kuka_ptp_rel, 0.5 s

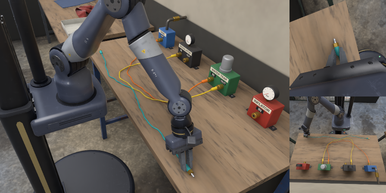R joints 58 50 89 -26 25 54, 300 -467 15, 0 -36 -93, -100 0 0, 13. Torso joints 537. Base. Camera -49 -833 673, 36 70 -61, 89 -45 2

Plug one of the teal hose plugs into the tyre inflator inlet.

PTP_REL {A1 -1.16, A2 -4.59, A3 -0.80, A4 6.94, A5 3.67, A6 -12.73}
GRIP(0.0)
